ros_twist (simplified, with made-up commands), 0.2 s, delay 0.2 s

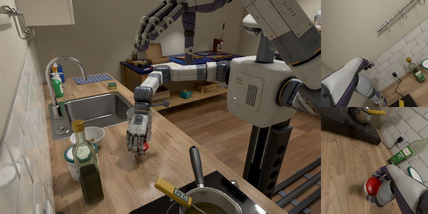R 622 -55 52, 1 0 -100, 61 80 1, 54, tips 14 12 124, 22 80 125, 4 82 125, -13 76 122, -27 85 109. L 655 241 487, 34 0 -94, -94 -1 -34, 96, tips 15 12 123, 21 -106 124, 4 -106 125, -13 -107 122, -28 -104 102. Base. Camera 842 610 554, -38 -82 -42, -90 43 -2

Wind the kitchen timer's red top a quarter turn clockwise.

right_twist: {linear: {x: 0.003, y: -0.001, z: -0.005}, angular: {x: 0.00, y: 0.00, z: -0.95}}
right_gripper: {position: 0.039}
right_thumb: {thumb_x: 0.000, thumb_y: 0.000, thumb_z: 0.000}
right_index: {index_x: 0.000, index_y: 0.000, index_z: 0.000}
right_middle: {middle_x: 0.000, middle_y: 0.000, middle_z: 0.000}
right_ring: {ring_x: 0.000, ring_y: -0.022, ring_z: -0.005}
right_little: {little_x: 0.000, little_y: 0.000, little_z: 0.000}
left_twist: {linear: {x: 0.000, y: 0.000, z: 0.000}, angular: {x: 0.00, y: 0.00, z: 0.00}}
left_gripper: {position: 0.096}
left_thumb: {thumb_x: 0.000, thumb_y: 0.000, thumb_z: 0.000}
left_index: {index_x: 0.000, index_y: 0.000, index_z: 0.000}
left_middle: {middle_x: 0.000, middle_y: 0.000, middle_z: 0.000}
left_ring: {ring_x: 0.000, ring_y: 0.000, ring_z: 0.000}
left_little: {little_x: 0.000, little_y: 0.000, little_z: 0.000}
cmd_vel: {linear: {x: 0.000, y: 0.000}, angular: {z: 0.00}}
